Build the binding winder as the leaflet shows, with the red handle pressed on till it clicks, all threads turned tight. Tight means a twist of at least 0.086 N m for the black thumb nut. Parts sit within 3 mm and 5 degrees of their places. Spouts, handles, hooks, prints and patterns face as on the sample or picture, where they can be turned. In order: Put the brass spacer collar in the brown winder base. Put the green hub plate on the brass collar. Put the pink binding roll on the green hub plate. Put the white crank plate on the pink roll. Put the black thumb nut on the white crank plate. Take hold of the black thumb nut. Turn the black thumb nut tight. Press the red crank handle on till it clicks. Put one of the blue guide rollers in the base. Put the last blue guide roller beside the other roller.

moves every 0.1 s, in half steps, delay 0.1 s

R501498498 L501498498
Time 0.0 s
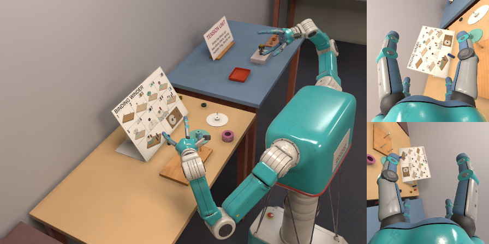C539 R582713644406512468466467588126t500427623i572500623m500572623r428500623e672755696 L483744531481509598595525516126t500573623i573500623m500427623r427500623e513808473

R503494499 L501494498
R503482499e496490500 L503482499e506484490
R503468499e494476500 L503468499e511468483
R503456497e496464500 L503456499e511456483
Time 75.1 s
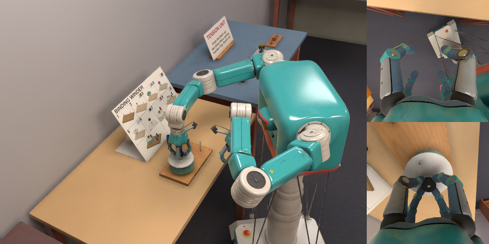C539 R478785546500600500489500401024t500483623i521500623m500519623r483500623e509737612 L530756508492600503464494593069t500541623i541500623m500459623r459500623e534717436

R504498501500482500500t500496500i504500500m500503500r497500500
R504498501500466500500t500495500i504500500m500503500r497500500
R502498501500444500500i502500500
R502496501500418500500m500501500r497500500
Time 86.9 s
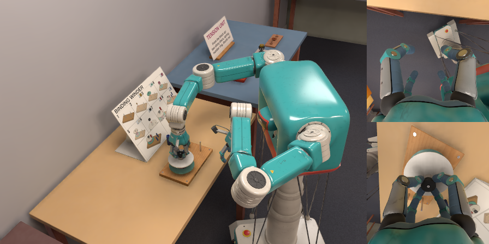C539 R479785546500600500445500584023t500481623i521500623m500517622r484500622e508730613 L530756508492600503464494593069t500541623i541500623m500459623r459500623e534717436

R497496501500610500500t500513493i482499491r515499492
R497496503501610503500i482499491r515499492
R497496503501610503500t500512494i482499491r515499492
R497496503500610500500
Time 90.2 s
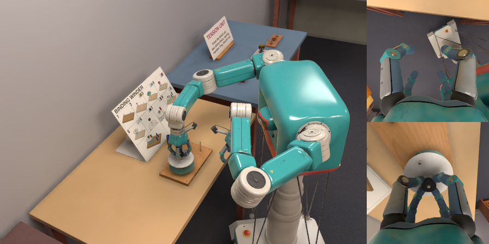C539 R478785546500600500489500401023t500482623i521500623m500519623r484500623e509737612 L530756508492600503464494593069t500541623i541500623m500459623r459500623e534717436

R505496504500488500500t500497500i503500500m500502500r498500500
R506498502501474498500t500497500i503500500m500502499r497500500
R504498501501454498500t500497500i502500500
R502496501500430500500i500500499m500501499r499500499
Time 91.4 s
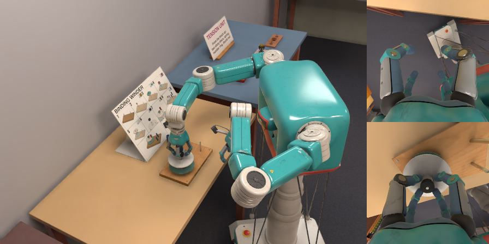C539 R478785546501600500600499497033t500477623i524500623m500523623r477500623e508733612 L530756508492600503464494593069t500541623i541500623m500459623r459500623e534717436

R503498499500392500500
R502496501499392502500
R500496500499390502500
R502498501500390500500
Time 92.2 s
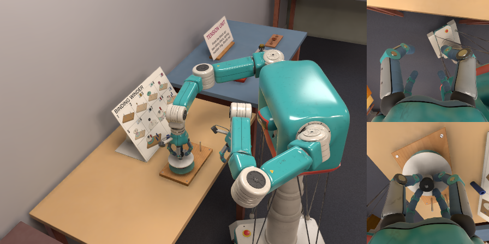C539 R478785546500600500498500600034t500476623i524500623m500523623r476500623e508731613 L530756508492600503464494593069t500541623i541500623m500459623r459500623e534717436

R500496500500392500500
R503498499500390500500
R503498499500390500500
R502496501500390500500
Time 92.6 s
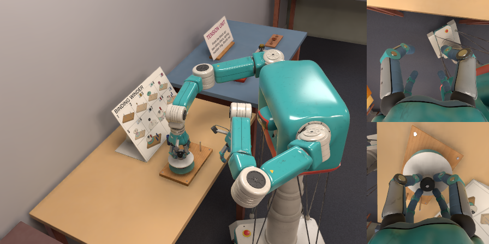C539 R478785546500600500427500568034t500476623i524500623m500523623r476500623e508731613 L530756508492600503464494593069t500541623i541500623m500459623r459500623e534717436

R502496501500390500500
R502496501500392500500
R502498501500392500500
R502498501500418500500
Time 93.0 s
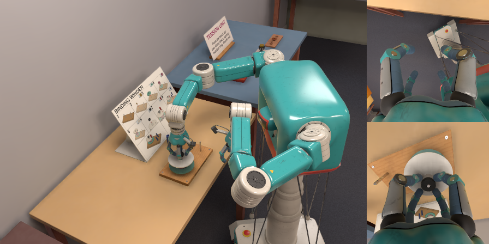C539 R478785546501600500400501495034t500476623i524500623m500523623r476500623e508730613 L530756508492600503464494593069t500541623i541500623m500459623r459500623e534717436

R503498499500460500500
hold
hold
Ri499500499
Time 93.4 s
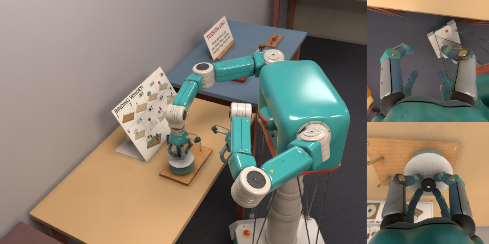C539 R478785546501600500405501468034t500476623i524500623m500523623r476500623e508729612 L530756508492600503464494593069t500541623i541500623m500459623r459500623e534717436

R502498501500504500500t500505500i494500499m500496500r504500500
R502498501500506500500i495500500
R502498501500508500500t500505500i496500500m500496500r504500500
R502498501500510500500t500505500i501500500m500496500r504500500
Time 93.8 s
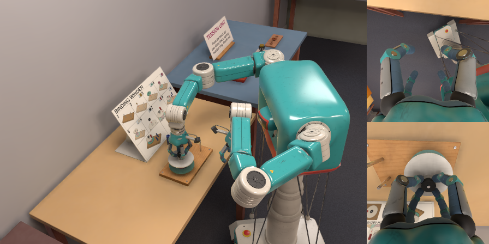C539 R478785546501600500404501470027t500480623i521500623m500520623r479500623e508729612 L530756508492600503464494593069t500541623i541500623m500459623r459500623e534717436

R501498503500512500500t500499500m500496500r504500500
R499498502500518500500t500499500m500501500r504500500
R500498500502530501500m500501500r504500500
R503498499501546503500r505500500
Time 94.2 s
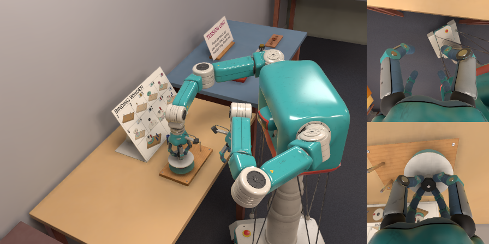C539 R478786546501600500402501482026t500480623i522500623m500519623r483500623e508730613 L530756508492600503464494593069t500541623i541500623m500459623r459500623e534717436

R503496499499572502500t500501500i498500500m500499500r501500500
R502498501498594499500t500506498i493500497m500492497r506500497
R503498499498606499500t500510495i487500494m500487494r512500493
R500498500500610500500t500510495i487500494m500487494r513500493e501512498
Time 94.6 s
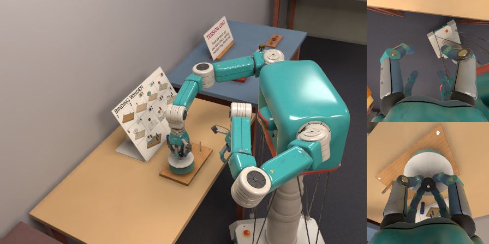C539 R479786546501600500408500538023t500481623i521500623m500518623r484500623e508730613 L530756508492600503464494593069t500541623i541500623m500459623r459500623e534717436

R500496500500610500500t500509496i488500495m500489495
R500496500500610500500t500510496i487500495m500488495r514500493
R500496500499610502500t500511495i485500494m500486494r516500492
R497496501501610503500t500513493i484500492m500485492r517500490
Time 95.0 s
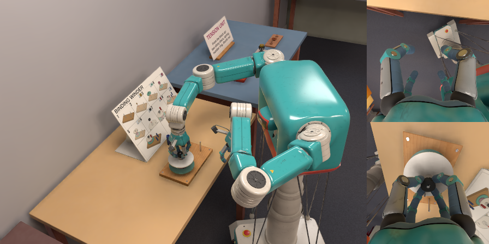C539 R479786546501600500464500593022t500482623i520500622m500517622r485500623e508731612 L530756508492600503464494593069t500541623i541500623m500459623r459500623e534717436

R497496501500610500500t500513494
R497496503500610500500
R497496503500610500500i485500493
R497496503502610501500
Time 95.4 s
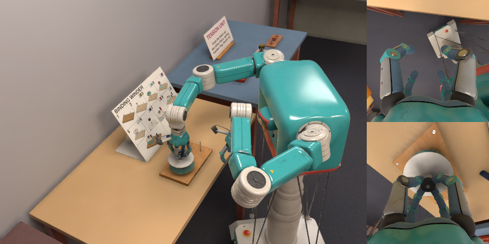C539 R479786546501600500542500591021t500482623i519500622m500517622r484500623e508732612 L530756508492600503464494593069t500541623i541500623m500459623r459500623e534717436

R498496506502610501500
R498496506501612503500
R498496506502610501500e501508503
R497496507502610501500
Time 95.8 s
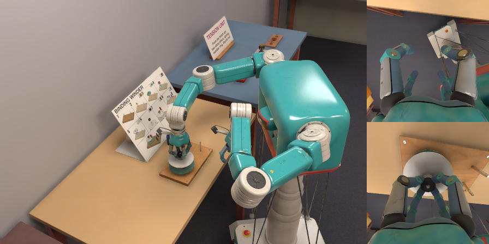C539 R479786545500600500595500532021t500482623i519500622m500517622r484500623e508733612 L530756508492600503464494593069t500541623i541500623m500459623r459500623e534717436

R499496508502610501500
R499496508502610501500
R499496508500610500500i485499493m499485492r518499490
R501496509500612500500i485499493m499484492r519499490e500510504
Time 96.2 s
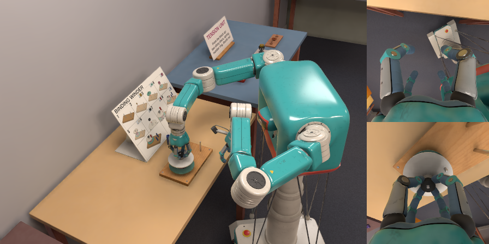C539 R478786545500600500589500454021t500482623i519500622m500517622r484500623e508734612 L530756508492600503464494593069t500541623i541500623m500459623r459500623e534717436

R501496507502610501500i485499493m498484492r519499490e502512501
R501496507503610499500i485499493m498484492r518499490
R503496508500610500500i485499493m498484492r519499490
R504496506500604500500i485499493m498484492r518499490
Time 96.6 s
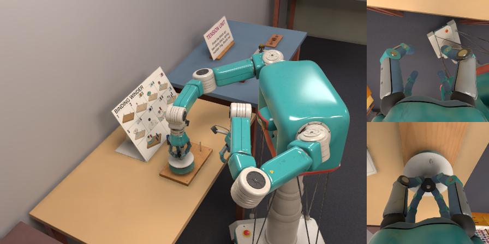C539 R478786546500600500527500404021t500482623i519500622m500517622r484500623e508736612 L530756508492600503464494593069t500541623i541500623m500459623r459500623e534717436

R504496506501566498500i485499493m498484492r518499490
Ri485499493m498484492r518499490
Ri485499493m498483492r518499490
R505496504502500501500i485499493m498483492r518499490
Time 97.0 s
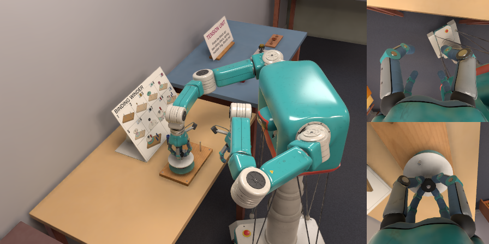C539 R478786546500600500489500401021t500483623i519500622m500517622r484500623e509737612 L530756508492600503464494593069t500541623i541500623m500459623r459500623e534717436

Ri485499493m498483492r518499490
Ri485499493m498483491r518499490
R502496501500500500500i485499493m497483491
Ri485499493m497483491
R504496501i485499493m497484492r518499490
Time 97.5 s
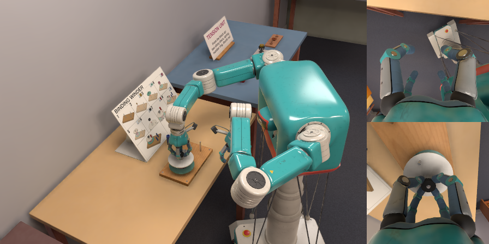C539 R478786546500600500488500401021t500482623i519500622m500517622r485500622e509737611 L530756508492600503464494593069t500541623i541500623m500459623r459500623e534717436

Ri485499493m497484492r518499490
R502496501i485499493m497484492r518499490
Ri485499493m497484492r518499490
Ri485499493m497484492r518499490
Ri485499493m497484492r518499490
Rt499511494m498485492r517499490
R504496501t500506497i493500497m499492497r509500496
R505496504500496500500t500499500i500500501m500500501r500500501
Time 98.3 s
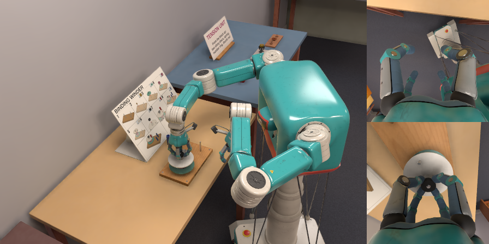C539 R478786546500600500489500401022t500482623i520500623m500517622r485500622e509737611 L530756508492600503464494593069t500541623i541500623m500459623r459500623e534717436

R504496506500492500500t500499500i502500500m500502500r498500500
R504496506500488500500t500497500i503500500m500502500r498500500
R505498504500474500500t500496500i504500499m500503499r497500499
R504498501500456500500i502500500
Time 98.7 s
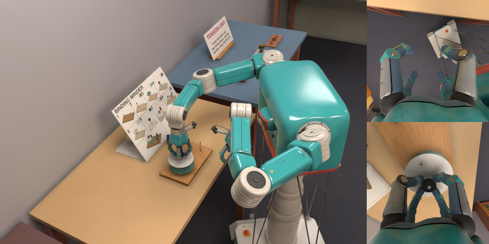C539 R478785546500600500496500400028t500480623i522500623m500521624r482500623e508737612 L530756508492600503464494593069t500541623i541500623m500459623r459500623e534717436

R502496501500430500500i500500499m500501499r498500499
R502496501500408500500i499500500
R503496499500396500500
R503496499500392500500
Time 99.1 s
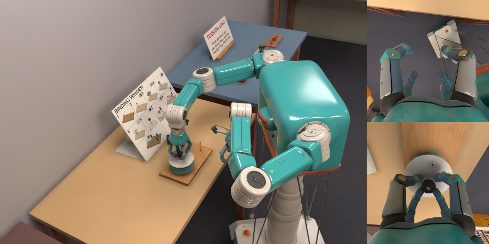C539 R478786546500600500550500413033t500477623i523500622m500523623r479500622e508736613 L530756508492600503464494593069t500541623i541500623m500459623r459500623e534717436

R503496499502390501500r501500500
R502496501500390500500
R502498501500390500500
R502498501500390500500
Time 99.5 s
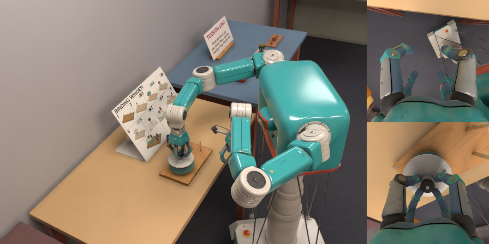C539 R478785546501600500597499476032t500477623i523500623m500523622r478500623e508734612 L530756508492600503464494593069t500541623i541500623m500459623r459500623e534717436

R503496499500390500500r502500500
R500496500500392500500
R502498501500392500500r502500499
R502498501500392500500r503500499
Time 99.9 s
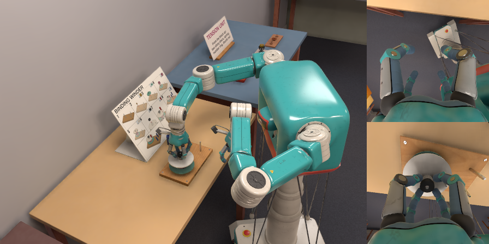C539 R478786546501600501584499554032t500477623i523500623m500523622r478500623e508732612 L530756508492600503464494593069t500541623i541500623m500459623r459500623e534717436

R502496501500390500500
R502496501500390500500
R501496503500390500500
R500496500500392500500
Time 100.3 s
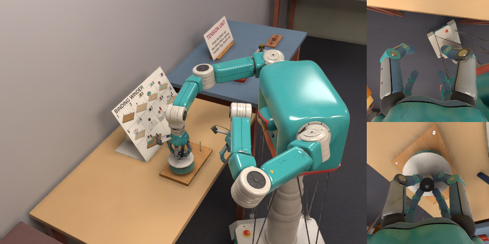C539 R479786546501600501519499598032t500477623i523500623m500523622r480500623e508731612 L530756508492600503464494593069t500541623i541500623m500459623r459500623e534717436

R500496500500392500500r499500500
R503498499500390500500
R502498501498390499500
R502498501500390500500r498500500
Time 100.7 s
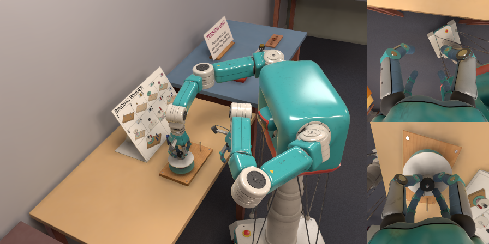C539 R478786546500600501443500582033t500477623i523500623m500523622r479500623e508730612 L530756508492600503464494593069t500541623i541500623m500459623r459500623e534717436

R502496501500392500500i501500500r497500500e500504500
R503496499500392500500t500499500m500501500
R502498501500390500500
R502498501500390500500m500501501
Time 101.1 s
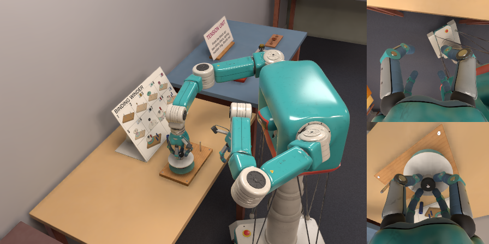C539 R478786546500600500401500516033t500477623i523500623m500523622r477500623e508730613 L530756508492600503464494593069t500541623i541500623m500459623r459500623e534717436

R502498501500418500500i500500501
R503496499500462500500
hold
hold
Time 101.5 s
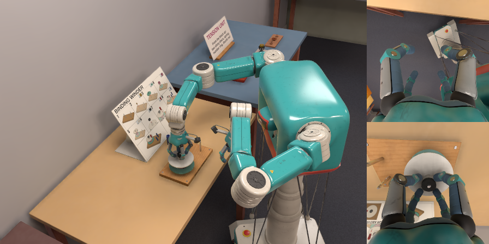C539 R478785546500600500405500469035t500476623i524500623m500524623r477500623e508729613 L530756508492600503464494593069t500541623i541500623m500459623r459500623e534717436

R502498501t500501500i498500500m500499500
R502500501500502500500t500505500i494500500m500494500r504500501
R502500501500504500500
R502500501500508500500t500505500i499500499m500494499r504500500
R502498501500510500500t500505500i500500499m500494500r506500500
R499498502500514500500t500500499m500499500r506500500
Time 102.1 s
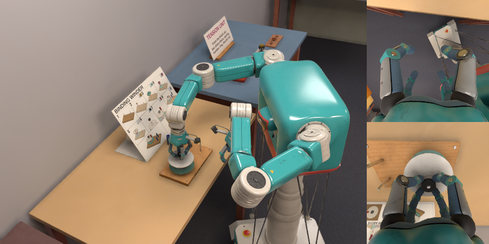C539 R479786546501600500404501472026t500480623i521500624m500520624r480500623e508730613 L530756508492600503464494593069t500541623i541500623m500459623r459500623e534717436

R500498500500518500500t500499500r506500500
R502498501500530500500t500504498i496500498m500494497r503500498
R502498501500544500500t500510497i489500496m500488495r508500495
R503498499500570500500t500512495i486500494m500485493r512500493
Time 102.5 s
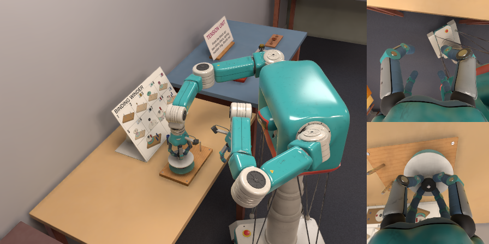C539 R478786546501600500401501487025t500480623i522500623m500519624r484500624e508730613 L530756508492600503464494593069t500541623i541500623m500459623r459500623e534717436

R501498498499592502500i486500494m500485493r512500494
R500496500499602502500t500512494i485500493m500483492r513500493
R500496500500600500500t500513494i484500493m500482491r515500492
R500498500500462500500
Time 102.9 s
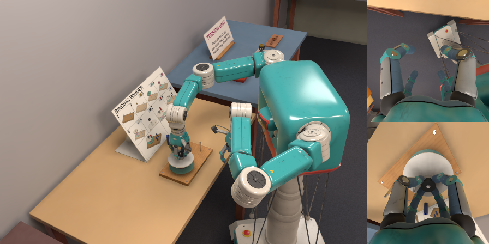C539 R479786546500600500411500545022t500482623i520500623m500517623r484500623e508730613 L530756508492600503464494593069t500541623i541500623m500459623r459500623e534717436

R500498496i481500491m500485492r513500493
hold
hold
Ri481499491m501486493r512499494
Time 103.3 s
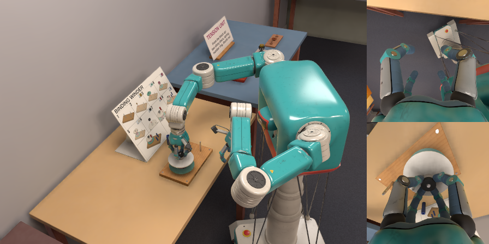C539 R478786547500600500405500531021t500481624i522500623m500515623r486500622e508730613 L530756508492600503464494593069t500541623i541500623m500459623r459500623e534717436

R502498494500502500500t500515493i480499490m501485492r513499493
R502498494500510500500i480499490m501485492r513499493
R502498494500514500500i480498491m502485493r513498494
R502498494500516500500i480498491m502485493r513498494
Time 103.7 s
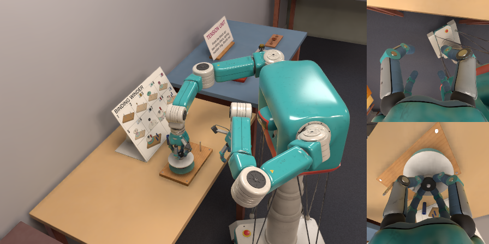C539 R478786547500600500406500535021t500481624i522500623m500515623r486500622e508730613 L530756508492600503464494593069t500541623i541500623m500459623r459500623e534717436

R502498494500518500500i480498491m502485493r513498494
R502498494499518502500i480498490m502485492r513498493
R501498496499518502500i480498490m502485492r513498493
R501498496500518500500i480498490m503485492r513497493
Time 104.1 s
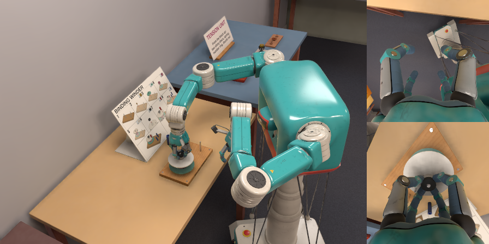C539 R479786547500600501412500547021t500481624i522500623m500515623r486500622e508730613 L530756508492600503464494593069t500541623i541500623m500459623r459500623e534717436

R500498496500516500500i480497490m503485492r513497493
R500498496498510499500i480497490m503486492r512497493
R500498496497506501500i480497490m503486492r512497493
R500498496499506502500i480497490m503486493r512497494
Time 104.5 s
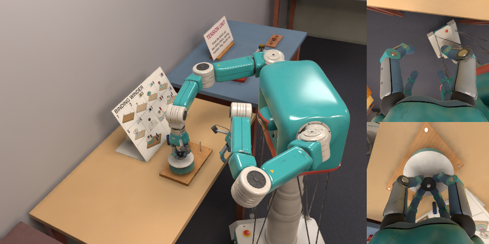C539 R479786547501600500417500556021t500481624i522500623m500515623r486500622e508730613 L530756508492600503464494593069t500541623i541500623m500459623r459500623e534717436

R500498496500508500500i480497490m503486493r512497494
R500498496500508500500t501516492i480497490m503486493r512497494
R500498496500506500500i480497490m503486493r512497494
R500498500500500500500i480497490m503486493r512497494
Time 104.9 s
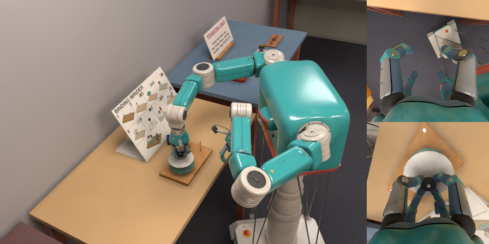C539 R479786547501600500420500560021t500481624i522500623m500515623r486500622e508730613 L530756508492600503464494593069t500541623i541500623m500459623r459500623e534717436

Rt501515492i480497490m504486493r512496494
Ri480496490m504487494r511496495
Ri479496490m504487494r511496495
Ri479496490m504487494r511496495
Rt501514493i481498491m503488494r510497495
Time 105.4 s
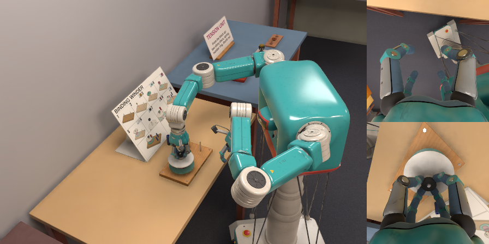C539 R479786547501600500420501560022t500481623i523500623m500516623r485500622e508730613 L530756508492600503464494593069t500541623i541500623m500459623r459500623e534717436

Rt500506497i491498496m502494497r504498498
R500500500t500499500i501500500m500501500r499500500
Rt500498500i502500500m500502500r498500500
R501496498t500498500i502500500m500503500r497500500
R501486498t500497500i503500500m500504500r496500500
R501474498t500494499i506500500m500509500r491500500
R502468501i503500500
R502470501t500497500i501500500r493500501
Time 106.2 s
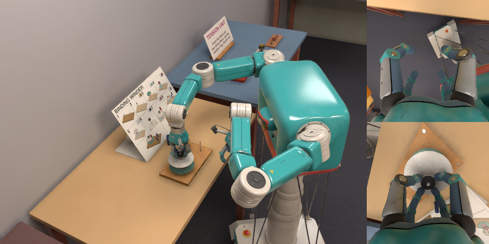C539 R479784547501600500420500560031t500476623i527500623m500521623r480500622e508729613 L530756508492600503464494593069t500541623i541500623m500459623r459500623e534717436

R502478501i499500500
hold
Rm500501500
hold
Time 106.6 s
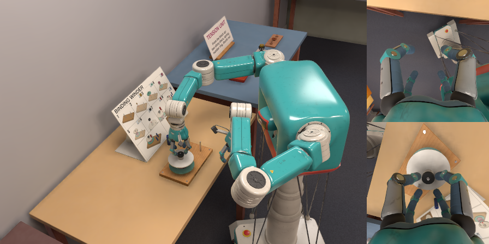C539 R479780547501600500420500560040t500473623i527500623m500526623r474500623e508726613 L530756508492600503464494593069t500541623i541500623m500459623r459500623e534717436

Rm500501500r499500500
R507496516500504500500
R513492537499510502500
R522486565497518501500
R531484585496524500500
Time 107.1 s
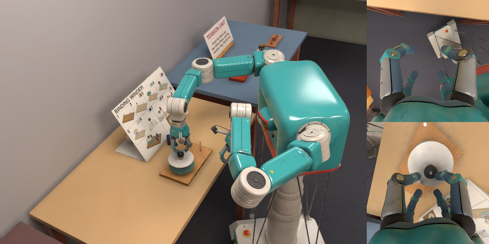C539 R480779552500600500423500564041t500473623i527500623m500527623r473500623e507726618 L530756508492600503464494593069t500541623i541500623m500459623r459500623e534717436

R534482600496528500500
R535482602496530500500
R534480604496530500500
R532480603497530501500
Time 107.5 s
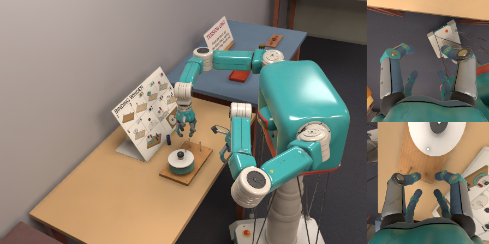C539 R487776573499600496438502579041t500473623i527500623m500527623r473500623e509725641 L530756508492600503464494593069t500541623i541500623m500459623r459500623e534717436

R526480603497530501500
R521482605496532500500
R515480607496532500500
R511480608496532500500
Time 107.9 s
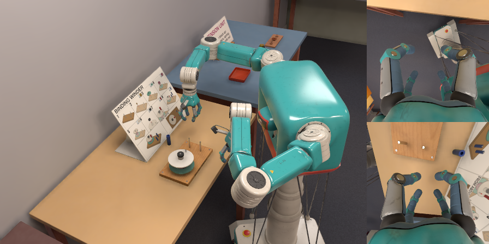C539 R491772596497600493458505591041t500473623i527500623m500527623r473500623e518723664 L530756508492600503464494593069t500541623i541500623m500459623r459500623e534717436

R505480607496532500500
R498480607496532500500
R490478606496532500500
R485478604497532503500
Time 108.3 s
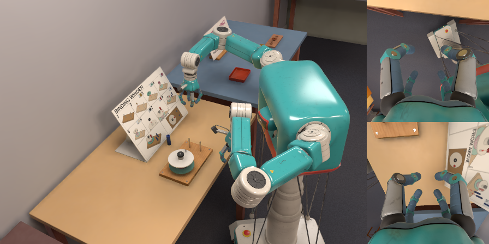C539 R491768619494599491481508598041t500473623i527500623m500527623r473500623e533720682 L530756508492600503464494593069t500541623i541500623m500459623r459500623e534717436

R478478603497532503500
R474480604496532500500
R468480601496530500500
R463480599497530503500
